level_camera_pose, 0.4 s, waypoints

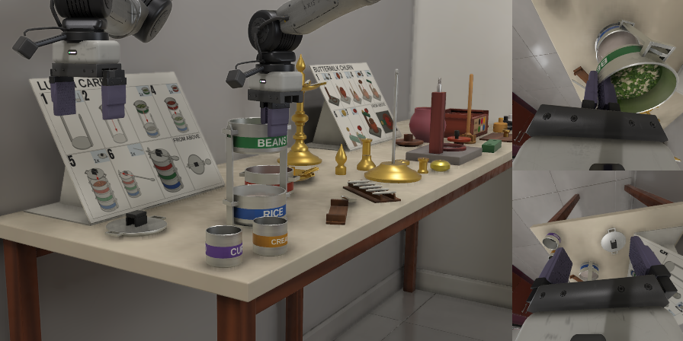R -258 98 1035, 0 100 0, -85 0 53, 94. L 33 150 1203, 0 100 0, -60 -1 80, 6. Base. Camera 331, 0 18 98, 100 0 0
R435524509500600500415500553094 L508537551500600500440499580006 B500500500

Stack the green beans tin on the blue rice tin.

R436524509 L508554551500600500441500580005
